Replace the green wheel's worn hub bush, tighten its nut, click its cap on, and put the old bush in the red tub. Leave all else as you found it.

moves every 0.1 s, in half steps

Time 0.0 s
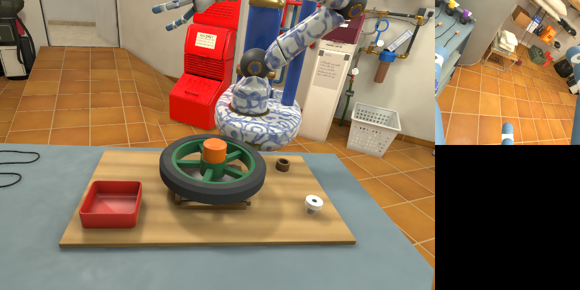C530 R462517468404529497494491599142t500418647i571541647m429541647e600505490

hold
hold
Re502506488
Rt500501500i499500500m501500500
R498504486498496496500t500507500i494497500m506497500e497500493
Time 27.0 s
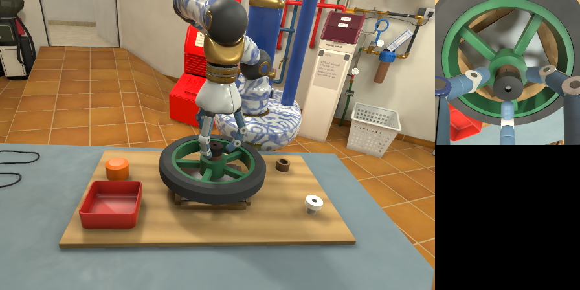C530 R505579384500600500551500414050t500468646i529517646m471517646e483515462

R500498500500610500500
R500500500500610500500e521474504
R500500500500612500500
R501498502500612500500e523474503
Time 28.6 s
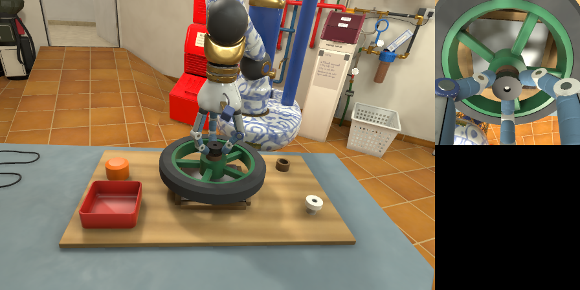C530 R505579384500600500406500535032t500475647i521512646m480512647e500499464

R500500500500454500500i496498500
R500500500500412500500t500506498i493496497m509495496e476516499
R500500500500392500500t500518493i480487489m523487488
R500500500500390500500t500528485i469479476m534481476
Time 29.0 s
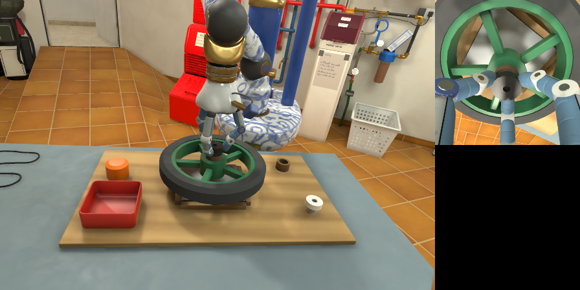C530 R505579384500600500404500473028t500477646i518513646m482511646e496501464

R502498499500388500500t500532481i464477470m536478470e469524498
R502498499502388499500
R500498500500388500500
R501498502500390500500i466477471e471526499
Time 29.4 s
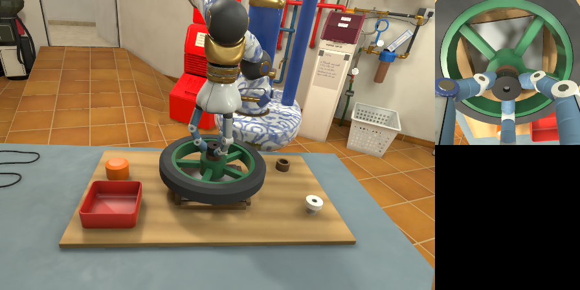C530 R505579384499600500456499410027t500478645i517513645m483511645e490506463

R501496502500390500500
R501496502502390499500
R501498502502390499500e476532495
R499498503500388500500
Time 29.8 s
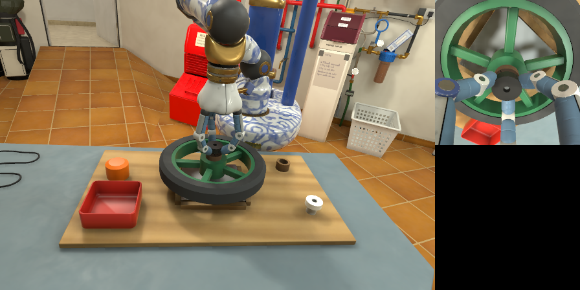C530 R505579384500600500536500407026t500478645i517513645m483511645e484512462

R499496503499388498500
R498496501502388499500e482530493
R498496501500390500500
R498496501500390500500e484528494
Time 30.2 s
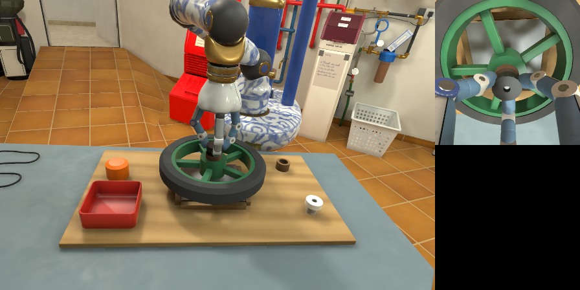C530 R505579384500600500593500464027t500478645i517513645m483511645e480518462

R498496501500388500500
R498496501500388500500i467476471m535477471e486528493
R498496501500390500500
R496496500500388500500e491526493
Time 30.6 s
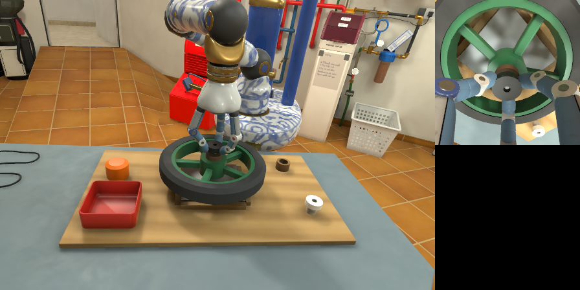C530 R505579384501600500589499545027t500478645i517513645m483511645e477524460

R496496500500388500500
R497496499500388500500e492526492
R497496499498388501500
R497496499498396501500t500524488i473481481m528481480
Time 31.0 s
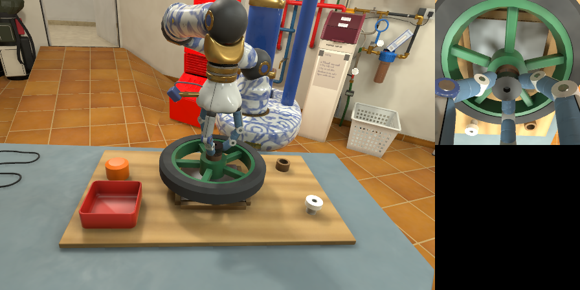C530 R505579384501600500527500596027t500478645i517513645m483511646e475530459

R497496499500422500500t500508497i490492495m511493495e497518493
R497496499500456500500t500499500i501500500m500501500
R499498498500492500500t500499500i501500500m500501500
R499498498501524502500t500499499i501500499m500501499
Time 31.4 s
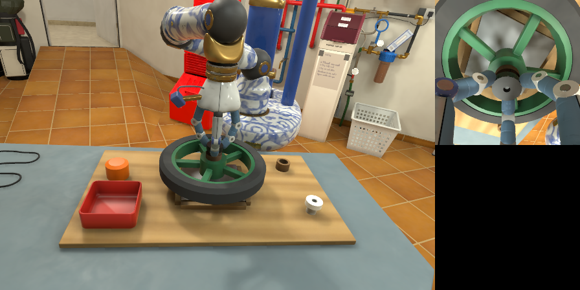C530 R505578384501600500503500600032t500476646i518515646m480513647e475532458

R499500498501564502500t500498499i502500499m500500499
R500500500500594500500t500494500i506502500m495502499e505480507
R500500500500608500500t500493501i509503501m491502500
R500500500500610500500m490502500e507478506
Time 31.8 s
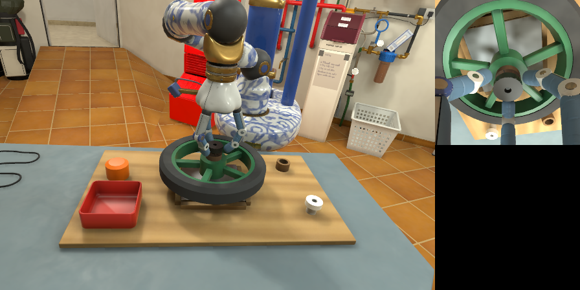C530 R505579384500600500566500575045t500470646i525516646m474516646e476528459

R500498500500612500500t500497501i505501501m495501501
R500498500500612500500e509476507
R500500500500612500500m501500500
R500500500501612502500t500499500e511476506
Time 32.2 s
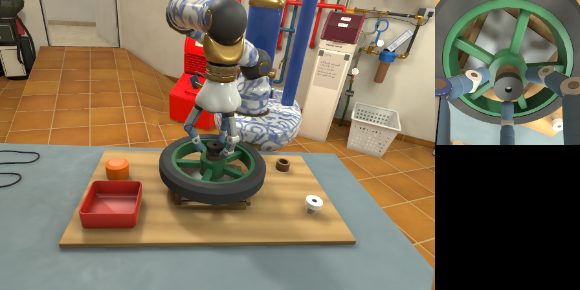C530 R505579384500600500599500511050t500468646i528517647m471517647e478522461

R501498502501610502500
R502500499500612500500e514474507
R500500500500612500500
R500498500500610500500e516474506
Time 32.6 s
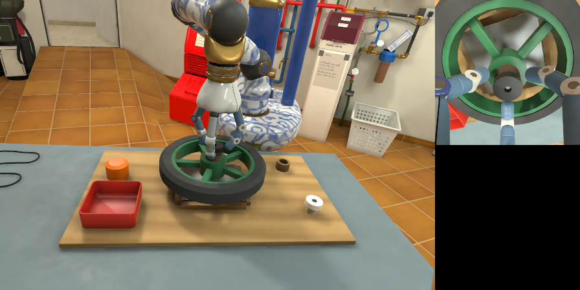C530 R505579384500600500568500427050t500467646i528517647m471517646e482516462

R500498500500610500500
R500500500500612500500e518474506
R500500500500610500500
R501500502500610500500e522474506
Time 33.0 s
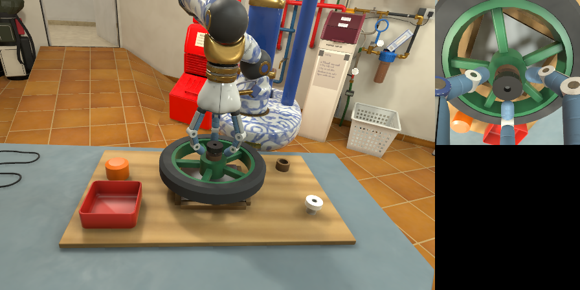C530 R505579384500600500492500400050t500467646i528517647m471517646e486510463

R501498502500612500500
R500498500500612500500t500502500i497498500m502499500e525474502
R500498500500610500500t500504500i495497500m504498500
R500500500501610502500t500504500i495497500m504498500e525478502
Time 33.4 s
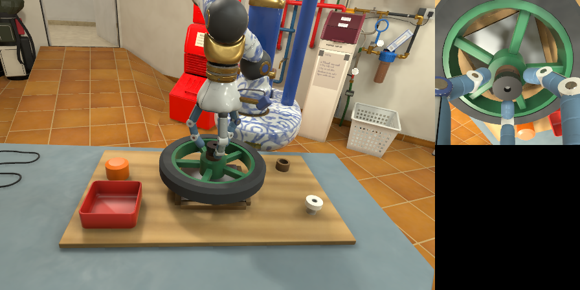C530 R505578384500600500421500439044t500470646i525515647m474515646e491505463

R500500500501610502500t500504500i495497500m504498500
R500500500500604500500t500504500i495497500m504497500
R500498500498564501500t500504500i495497499m504497500
R498498501498524501500t500504500i495497499m504497500
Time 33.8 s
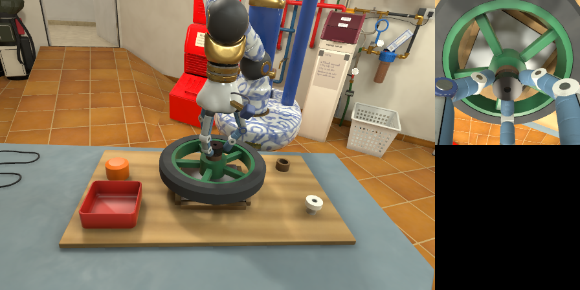C530 R505578384500600500400500495034t500475646i521512647m478512646e497501463

R498500501500504500500t500504500i499500499m504498500
Rt500504500m504498500
R500500500500492500500t500511495i484491492m514492493e491506499
R500500500500456500500t500519491i473485485m523486486e483512501
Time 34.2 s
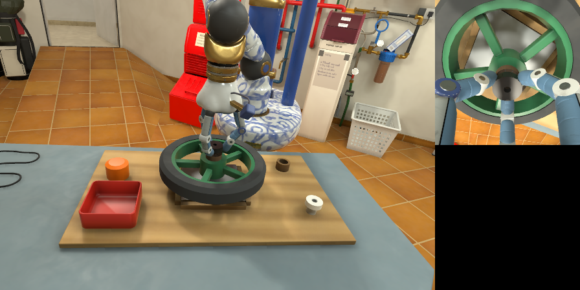C530 R505578384500600500401500489029t500477646i520511646m480511646e496501463

R500500500500416500500t500516492i477487487m521488487
R501498502500398500500i479488489m521489489e474520500
R499498503500392500500i478488488m522489488
R498498501500392500500t500517492i477487487m523488487e471524499
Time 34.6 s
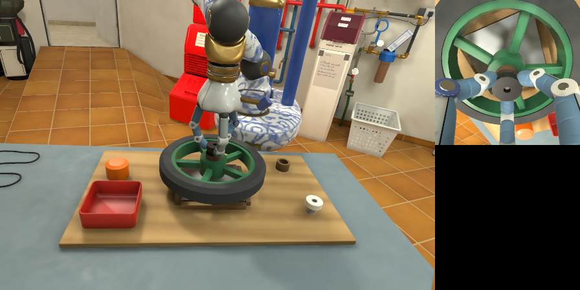C530 R505579384500600500435500424028t500478646i519510646m481511646e491505463

R498498501500394500500i476487486m523488486
R498498501500394500500i477487487m522488487e475528498
R498498501500394500500t500516492i477488487
R498498501502392499500m521489488
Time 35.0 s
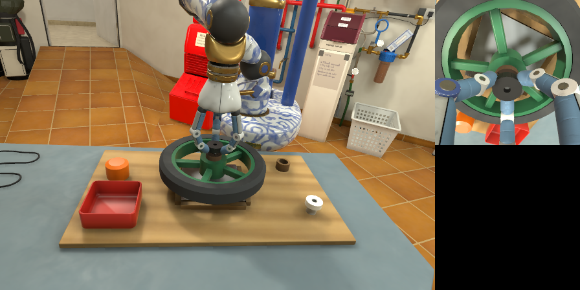C530 R505578384500600500510500400028t500478646i519510646m481511646e486510463

R498498501502394499500e478528494
R497498499500394500500t500515493i478488488
R497498499500394500500e481528495
R497498499500394500500
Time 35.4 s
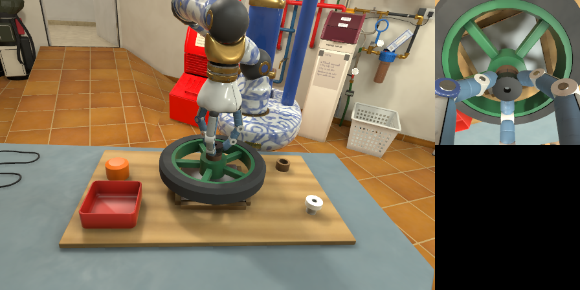C530 R505578384500600500571500430028t500478646i519510646m481511646e481516462

R497498499500394500500e484528494
R498498501500394500500
R499498498500394500500e488526492
R499498498500394500500
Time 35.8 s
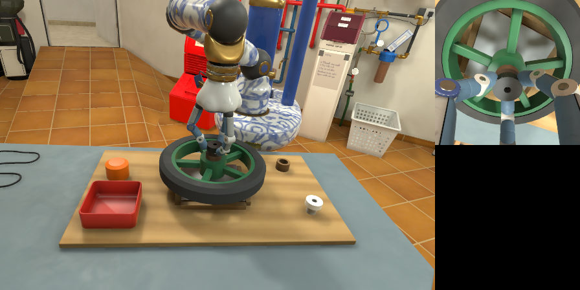C530 R505578384500600500599500511028t500478646i519511646m481511646e478522461

R499498498500394500500e491526493
R499498498500394500500
R499498498500394500500e492524492
R500498500500392500500
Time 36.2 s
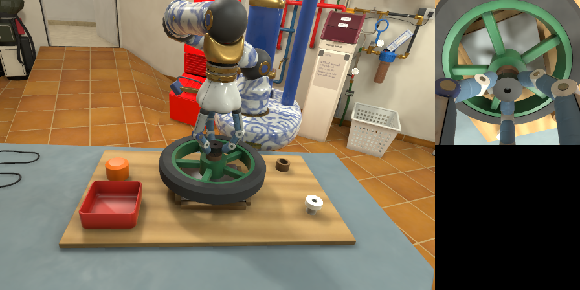C530 R505578384500600500562499579028t500478646i519511646m480511646e476528459

R500498500500394500500e493522494
R500498500498394501500
R500496500500398500500e497520493
R500492500500424500500
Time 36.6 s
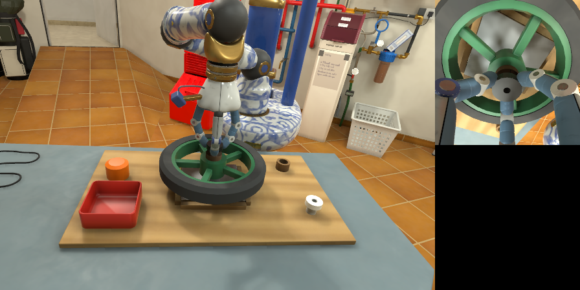C530 R505578384500600500491500600028t500478646i519511646m480511646e475532458

R500490500500454500500
R503494501500478500500
R502498499t500512495i482491491m519491490
Rt500510496i485493493m516493492
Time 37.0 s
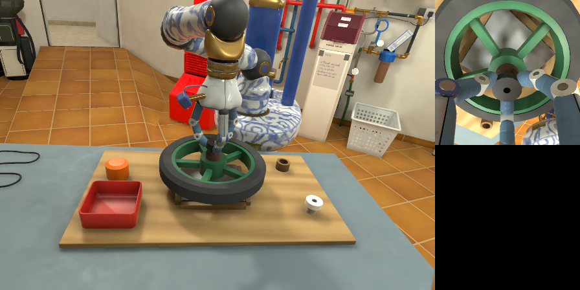C530 R505577384500600500477500597028t500478646i519511646m480511646e475532457

hold
R500496500i485492493
R502480499
R507462501
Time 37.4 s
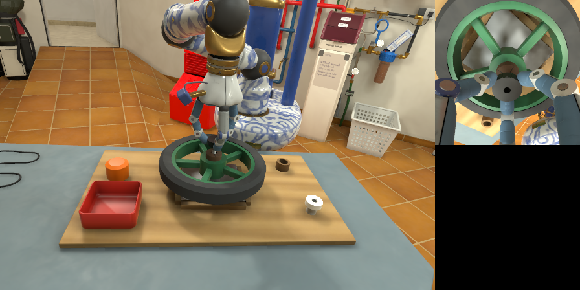C530 R505574384500600500477500597029t500478646i519511646m480511646e476531457

R526462504500504500500
R548472506500506500500e517486489
R575484507500508500500e520490481
R595494510500512500500e528486475
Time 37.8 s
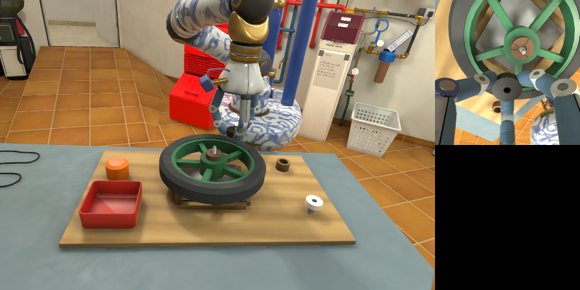C530 R518569385500600500482500598029t500478646i519511647m480511646e479528455

R607498511500514500500
R609502512500512500500t500512495i482491491m518492491e543466479
R607510511499512498500t500513494i480490489m520491489e545466479
R601522512501512497500t500515493i478489488m522489488e541484474
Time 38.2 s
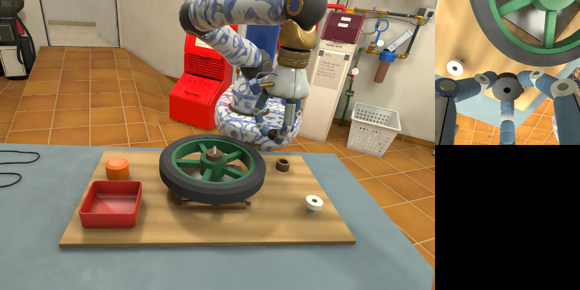C530 R541571388499600500491500600028t500478646i519511646m480511646e488522450

R585548510501510497500e529506470
R563576506500508500500e516524471
R536594502e500536478
R516600502499502498500e490542482
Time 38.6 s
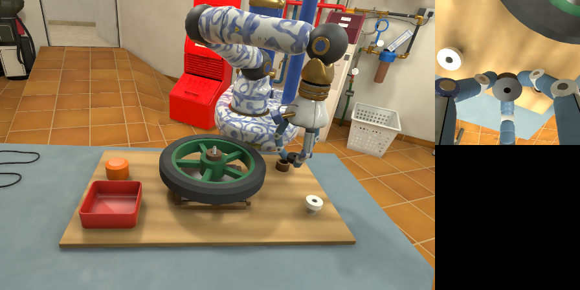C530 R553588389499600500496500600028t500478646i519511646m480511646e493525444

R503590501e486540488
R498574501t500511495i483491492m517492492e490534491
R500550500t500504499i494497498m506497498
R500528500t500499500i501500500m499500500
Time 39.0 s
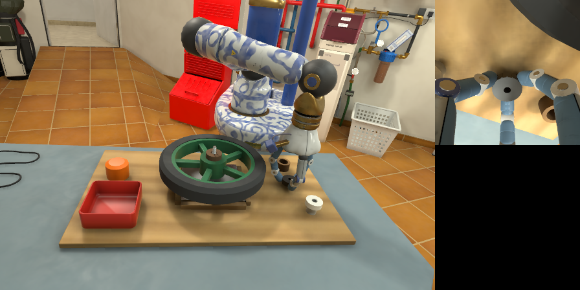C530 R553602389500600500497500600030t500477646i520511647m480512646e491533441

R499514503t500499500i501501500m499501500
Rt500498500i501501500m499501500
R500500500t500498500i502501500m499501500
Rt500494500i507504500m495503500
